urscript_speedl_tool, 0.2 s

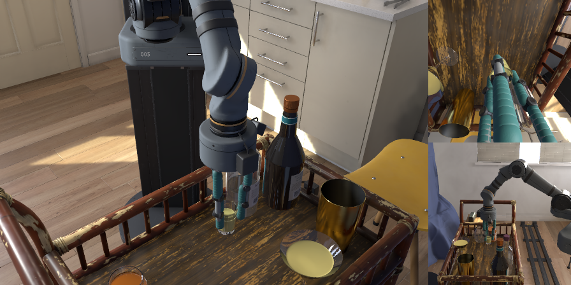R 25 574 605, 1 100 -1, -100 1 -2, 41. Base. Camera 1410, 0 56 83, 100 0 0

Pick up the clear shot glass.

speedl(in_tool([-0.035, -0.179, -0.137, 0.00, -0.01, -0.03]), a=5)
rq_move(192)
set_base([0.000, 0.000, 0.00])
